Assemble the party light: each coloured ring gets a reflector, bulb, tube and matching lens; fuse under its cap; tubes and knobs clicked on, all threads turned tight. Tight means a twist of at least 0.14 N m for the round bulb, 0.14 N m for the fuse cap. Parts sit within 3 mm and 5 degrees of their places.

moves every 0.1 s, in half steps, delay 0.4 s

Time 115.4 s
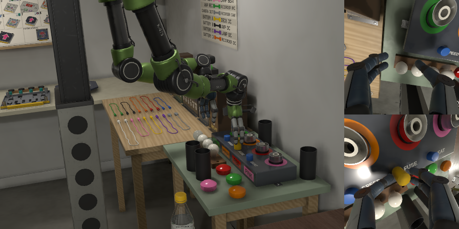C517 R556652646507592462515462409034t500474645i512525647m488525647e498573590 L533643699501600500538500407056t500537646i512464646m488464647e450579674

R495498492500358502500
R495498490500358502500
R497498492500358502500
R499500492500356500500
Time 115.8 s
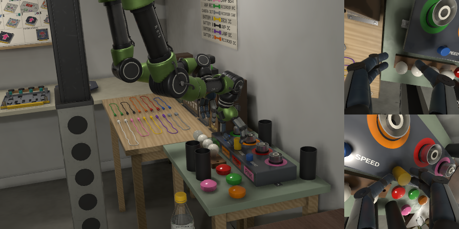C517 R556652646532592480578462450034t500474645i512525647m488526646e494575587 L533643699501600500538500407056t500537646i512464646m488464647e450579674

R501500492500356500500
R503500492498356500500
R503498492498358500500
R504498494498358500500
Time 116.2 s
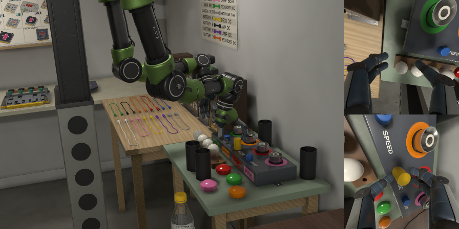C517 R556652645537593510589462524034t500474645i512525647m488526646e492576583 L533643699501600500538500407056t500537646i512464646m488464647e450579674

R504498496498358500500
R506498498498356500500
R506498500498356500500
R506500500498360498500
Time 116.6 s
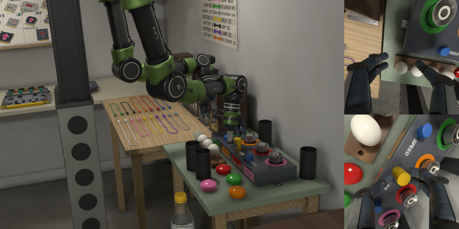C517 R557652645517592534542462582034t500474645i512525647m488526646e492576582 L533643699501600500538500407056t500537646i512464646m488464647e450579674

R504500500500376498500
R502500500500398498500
R502498500500434498500
R500498500500466498500
